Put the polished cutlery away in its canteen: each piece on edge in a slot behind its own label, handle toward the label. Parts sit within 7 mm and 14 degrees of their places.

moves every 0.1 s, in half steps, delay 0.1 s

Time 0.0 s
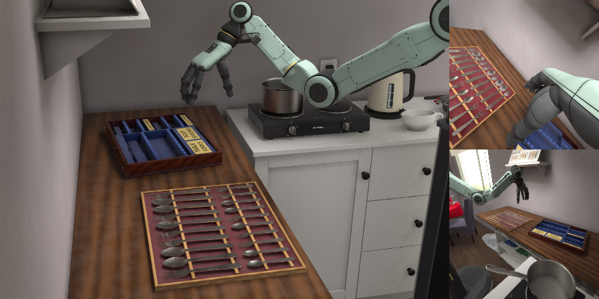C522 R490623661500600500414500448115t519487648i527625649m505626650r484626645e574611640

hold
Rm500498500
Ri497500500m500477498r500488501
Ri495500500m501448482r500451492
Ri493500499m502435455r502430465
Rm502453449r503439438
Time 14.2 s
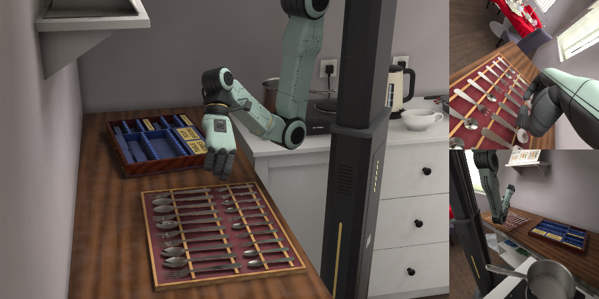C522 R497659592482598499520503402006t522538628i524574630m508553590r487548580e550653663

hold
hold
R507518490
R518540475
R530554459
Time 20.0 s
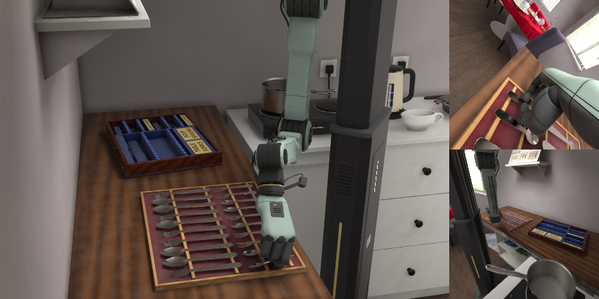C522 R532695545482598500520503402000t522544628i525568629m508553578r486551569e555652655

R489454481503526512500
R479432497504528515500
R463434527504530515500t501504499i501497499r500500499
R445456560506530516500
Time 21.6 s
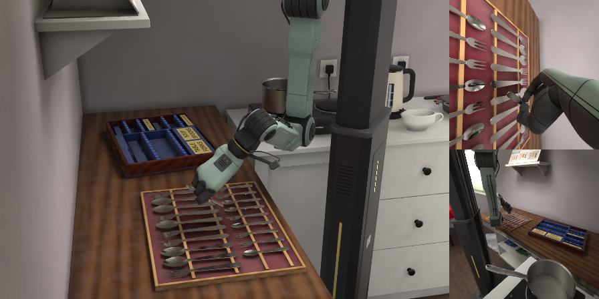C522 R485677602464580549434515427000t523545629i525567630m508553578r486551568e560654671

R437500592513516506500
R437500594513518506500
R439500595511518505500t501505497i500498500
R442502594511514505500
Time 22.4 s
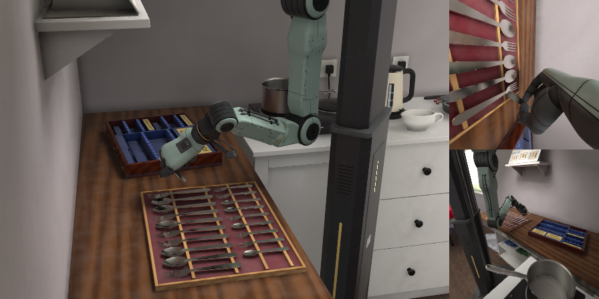C522 R461676642473571565418519446000t523545629i525567630m508553578r486551568e563654674

R480500593500492500500
R486500586498490499500
R489500579498488499500
R491500575498488499500
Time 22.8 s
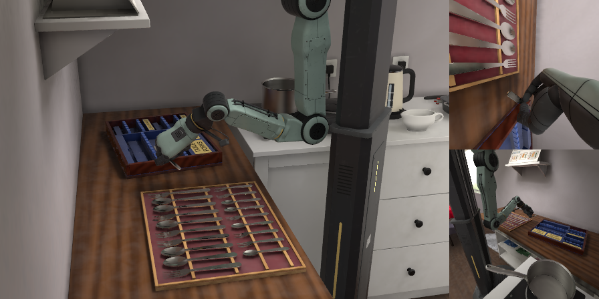C522 R455676665470572563422519441000t523545629i525567630m508553578r486551568e572653675

R493500576496490498500
R493500576496490498500
R493498574498488499500
R493498574499488497500
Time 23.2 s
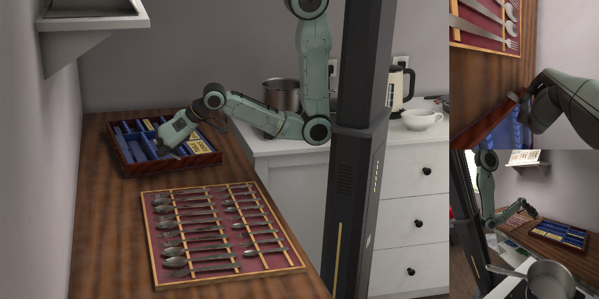C522 R453676682465574558428518433000t523545629i525567630m508553578r486551568e573653671

R493500574497488496500
R493500576497488496500
R493500581497488496500
R494500583495486496500
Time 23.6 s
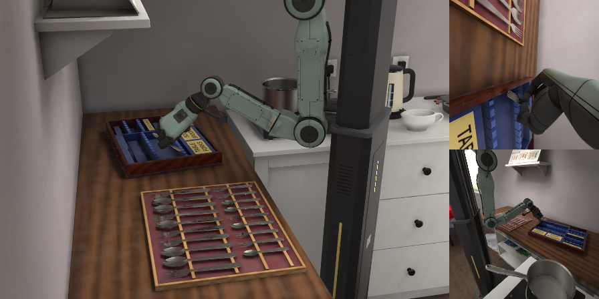C522 R452676698461576552435518426000t523545629i525567630m508553578r486551568e566654669

R492498591496484494500
R491498602496482494500
R489500608494480493500
R487500611495478491500
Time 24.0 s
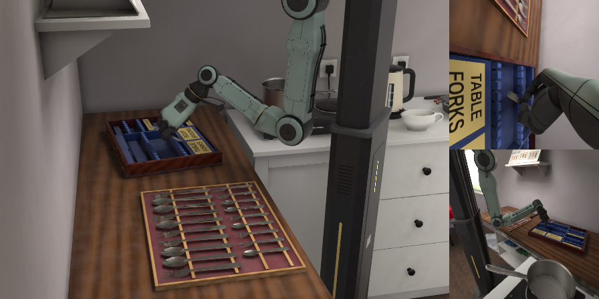C522 R450676719457579543447516417000t523545629i525567630m508553578r486551568e551653679

R490500610495478491500
R494500610495476491500
R498498607496476489500
R496498602496476489500
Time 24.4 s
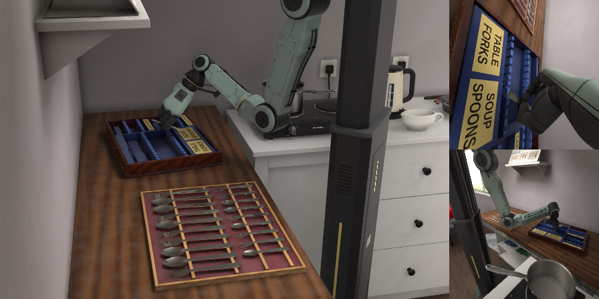C522 R448677744455584531465516408000t523545629i525567630m508553578r486551568e535647699

R494498582497480492500
R496498540500490496500
R499500506
hold
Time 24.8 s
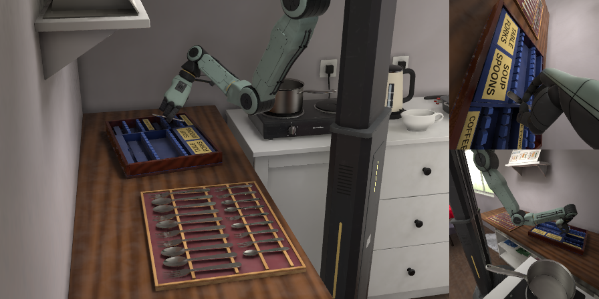C522 R447677758455586524477515404000t523545629i525567630m508553578r486551568e528641710

hold
R500500500
hold
R499502502
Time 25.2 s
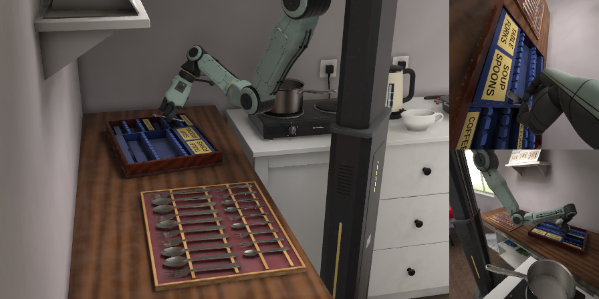C522 R447676757456586525476515404000t523545629i525567630m508553578r486551568e529641709

R500500500
hold
hold
hold
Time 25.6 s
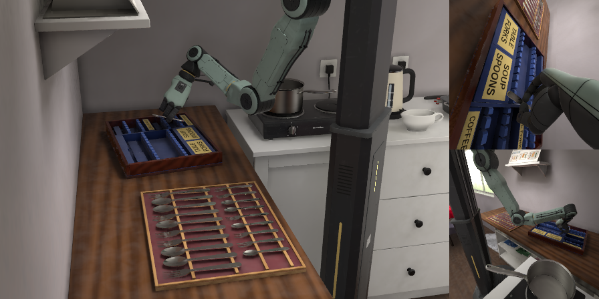C522 R447677757456586525476516404000t523545629i525567630m508553578r486551568e529641709

R498502523498484495500
R497500543495468487500
R497502543495462482500
R500510529496460480500
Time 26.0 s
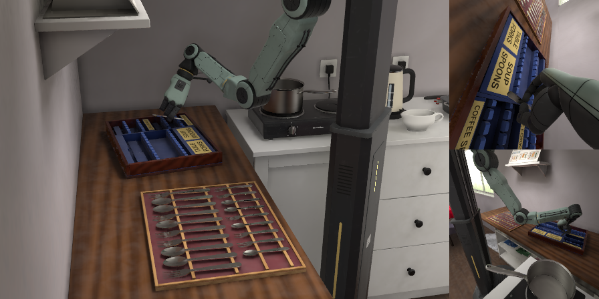C522 R447677763458589516493514401000t523545629i525567630m508553578r486551568e520632720

R502506514496472485500
R501500503499488493500
R501498498
hold
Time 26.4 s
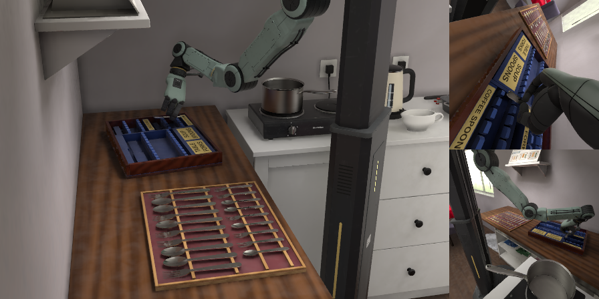C522 R447679765464593507511512401000t523545629i525567630m508553578r486551568e515626725

hold
hold
hold
hold
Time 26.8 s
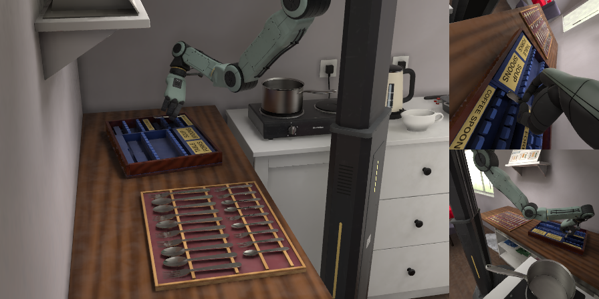C522 R447679765464593508511512401000t523545629i525567630m508553578r486551568e515626725

hold
hold
hold
R509520500499502502500
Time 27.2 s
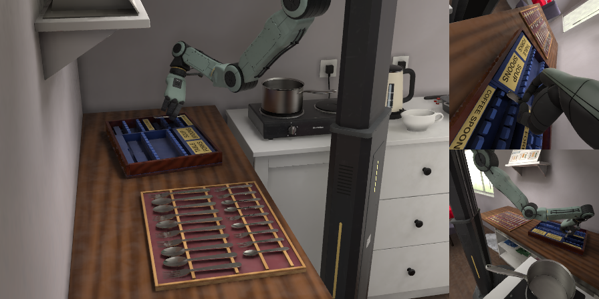C522 R447678765464593508511512401000t523545629i525567630m508553578r486551568e515626725

R515538501
R511538501
R504526502t501503498i500499500
R500518500t500501499
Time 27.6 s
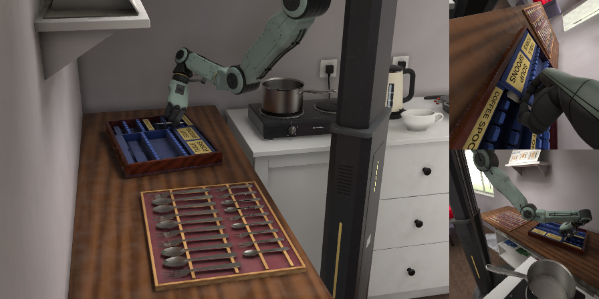C522 R449686765463593507510512401000t523545629i525567630m508553578r486551568e517628724

R500512500t500499500i500501500
hold
Rt500499500i500502500
R499500502t500499500
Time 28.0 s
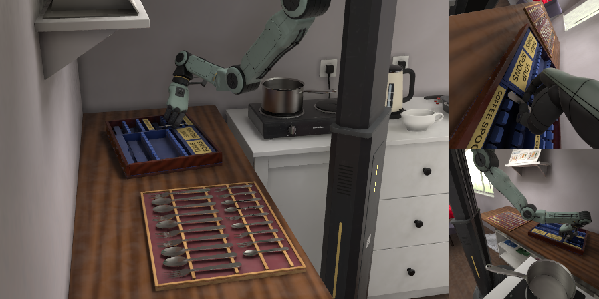C522 R449687765463593508510512401000t523543629i525568630m508553578r486551568e517627724

Rt500497500i499504500
R498500504i499504501
R498500504i499504501
R498498504i500504501
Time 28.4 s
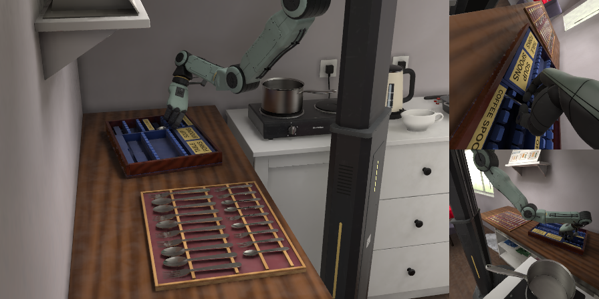C522 R449687766463593508510512401002t523541629i524571630m508553578r486551568e516627725

R498498504
R497496505
R499494506
R500488504i500499500m500499504r500499504
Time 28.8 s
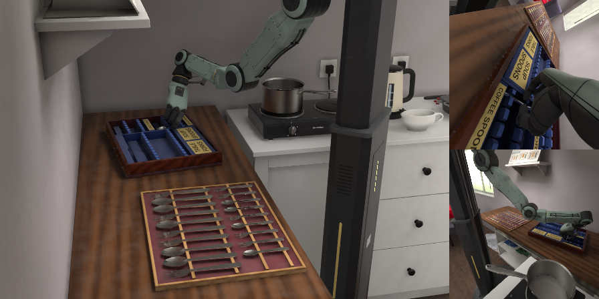C522 R449687767463593508510512401004t523541629i525574631m508553578r486551568e516626726

R499484502m500500507r500499506
R499488502m500499509r500499507
Rm500500507r500499506
Rm500500505r500499505
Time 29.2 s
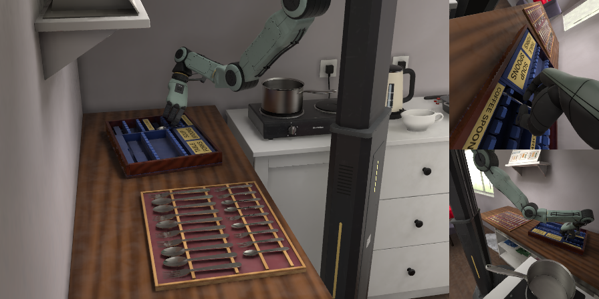C522 R449684768463593508510512401003t523540629i525573631m508552587r486549576e516625726

hold
hold
Rr500500501
R499498497i499500500
hold
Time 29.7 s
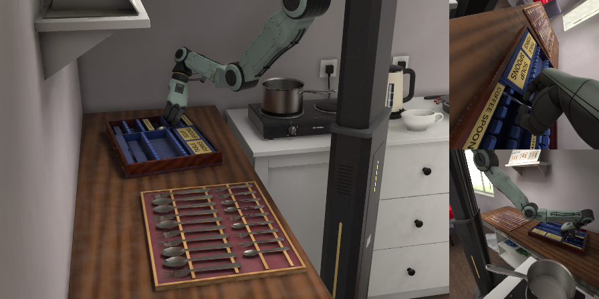C522 R448684768463593508510512401003t523540629i524573631m508553589r486549579e516626726

hold
hold
R497484501502520510500
R495470497503536517500
R502476477503536517500
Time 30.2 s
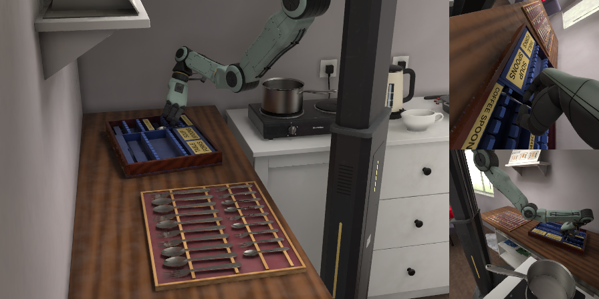C522 R448682768460591513499513401003t523540629i524573631m508553589r486549580e520631723

R506488454505530513500
R507496439506528512500
R506500421504526511500
R506500408504524511500
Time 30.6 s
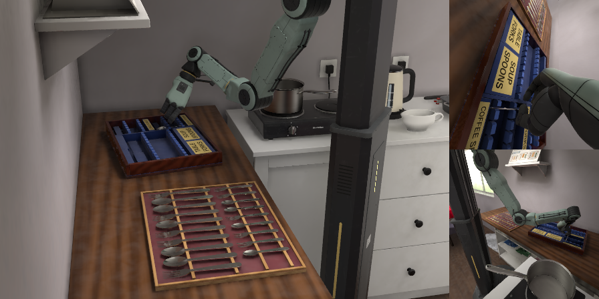C522 R449679758456586526475516405003t523540629i524573631m508553589r486549580e531643706

R506500399504526511500
R506502390505526509500
R508502386506526510500
R510500385506524510500t500499500
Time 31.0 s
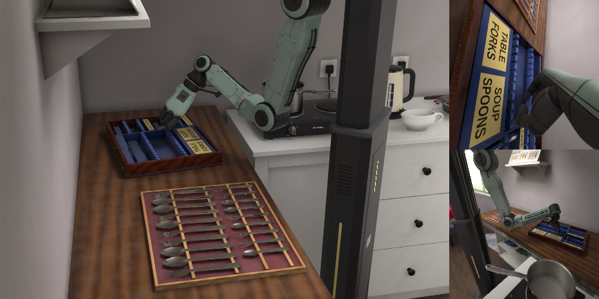C522 R450679735457582538455517412003t523540629i524573631m508553589r486549580e546652684

R511500388506520507500
R511502392504520506500
R509502402504518506500
R508502413504514506500
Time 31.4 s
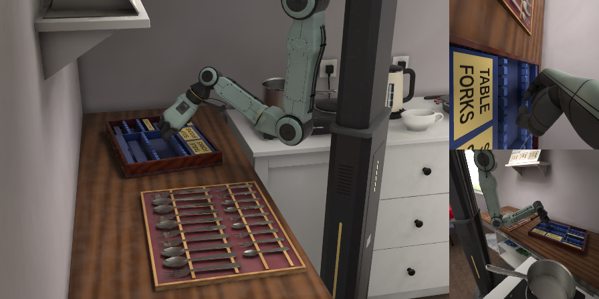C522 R453679711461578549440518422004t523540629i524573631m508553589r486549580e563654670

R506502418504512506500
R506502421505512504500
R507502424503512504500
R507500426503512504500
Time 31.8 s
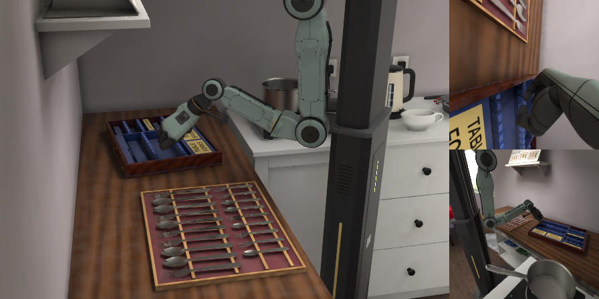C522 R454679693464574556431519430004t523539629i524573631m508553589r486549580e574653669

R506502427503510504500i500501500
R504502427503510504500
R506502427502510501500
R508500426502510501500
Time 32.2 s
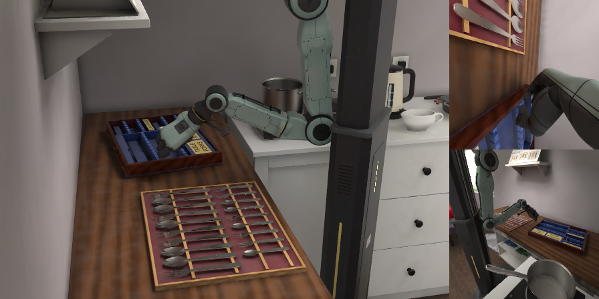C522 R456679677467572561425519437004t523539629i524573631m508553589r486549580e576653674

R509502425502510501500
R509502425502510501500
R511500421502508501500
R518502416502506501500
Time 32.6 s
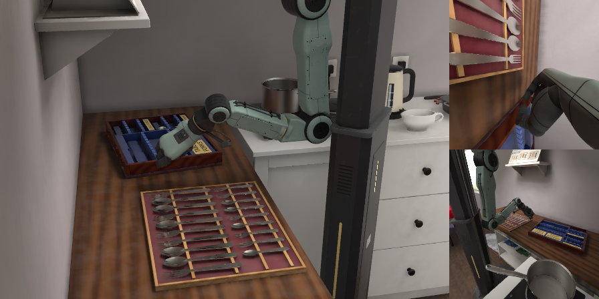C522 R458679660471570565420520444004t523539629i524574631m508553589r486549580e570653676

R523502409500506500500
R532502400
R538500396496498498500
R548502399495492497500
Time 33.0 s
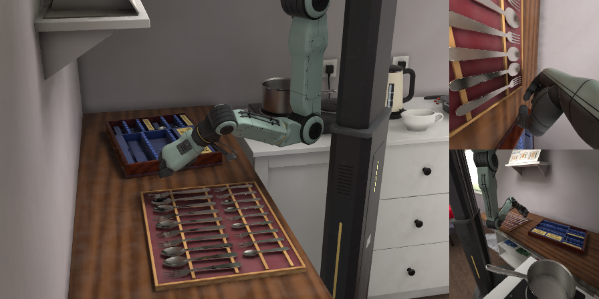C522 R464679639473569567418520446004t523539629i524574631m508553589r486549580e563654674

R553502401491488496500
R558504406489484495500
R563502406490482493500
R563502408490482493500
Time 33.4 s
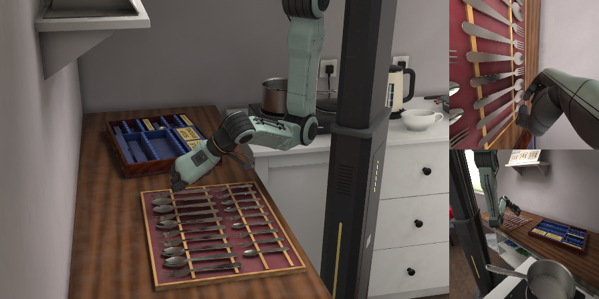C522 R476680617468574560424518437004t523539629i524574631m508553589r486549580e560654672

R565502409490482493500
R565504409489480490500
R567504410489480490500t500499500
R566502412489480490500
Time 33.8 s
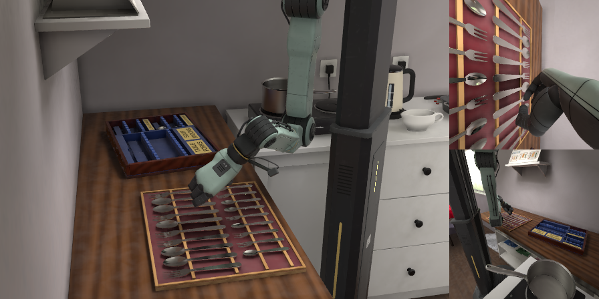C522 R489680598464578551433517427004t523539629i524574631m508553589r486549580e559654668

R567502410487476490500
R566504412488470488500
R566504412488466483500
R564504411487462481500
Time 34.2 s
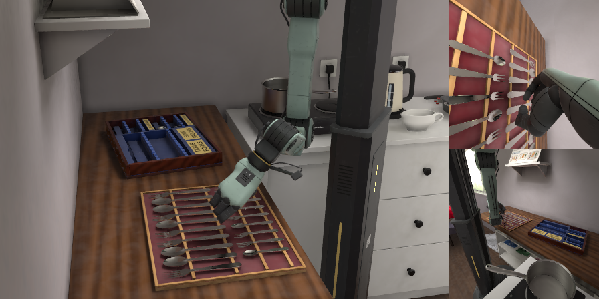C522 R506681575461585536452515414005t523539629i524574631m508553589r486549580e558653661

R562504412488460479500i500501500
R559504417488458479500
R557504432489458477500
R551512467490454475500
